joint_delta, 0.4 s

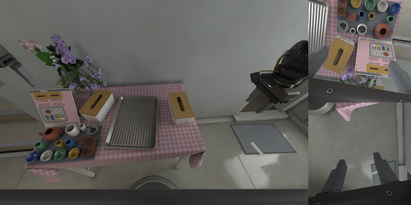R joints 139 57 -132 121 -79 21 -129, 422 -418 313, 0 0 -100, 100 9 0, 50. L joints -18 136 20 105 -71 40 128, 431 478 423, 0 0 -100, 0 100 0, 110. Torso joints 735. Base. Head 0 50. Camera 128 0 678, 64 0 -77, 0 -100 0

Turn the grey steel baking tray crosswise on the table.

R503505499502498499498500 L500502502500500501502500 B504500538 E500500
